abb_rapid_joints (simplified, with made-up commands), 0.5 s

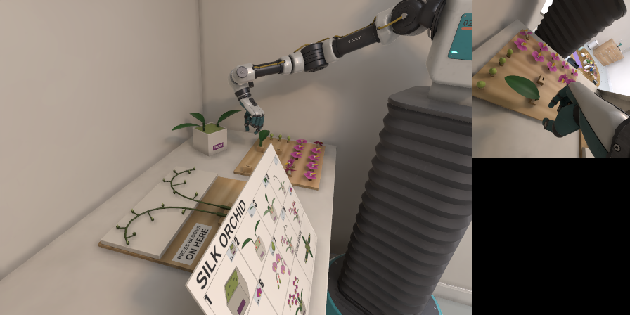R joints 3 64 63 90 -99 -136, 259 -604 911, 13 -8 -99, -32 94 -12, 13, tips 15 27 124, 15 67 126, 6 44 74, -10 40 66, -21 39 59. Torso joints 455. Base. Camera 1012 159 1333, -58 -67 -46, -76 65 2
MoveAbsJ [3.2,64.1,62.8,90.4,-98.7,-135.6], v10, fine, tool0;
g_MoveTo 12.9;
Set_thumb [14.6,27.3,124.1];
Set_index [14.9,66.8,125.5];
Set_middle [6.2,43.6,74.3];
Set_ring [-9.8,40.2,65.9];
Set_little [-21.1,39.3,59.3];
Set_torso [455.4];
Set_base [0.0,0.0,0.0];

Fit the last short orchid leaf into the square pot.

MoveAbsJ [3.8,59.5,62.2,85.4,-107.9,-142.9], v100, fine, tool0;
g_MoveTo 12.6;
Set_thumb [14.6,27.4,124.1];
Set_index [14.7,65.8,125.4];
Set_middle [6.1,43.0,74.0];
Set_ring [-9.8,40.3,66.1];
Set_little [-21.6,39.9,58.7];
Set_base [0.0,-0.1,0.0];
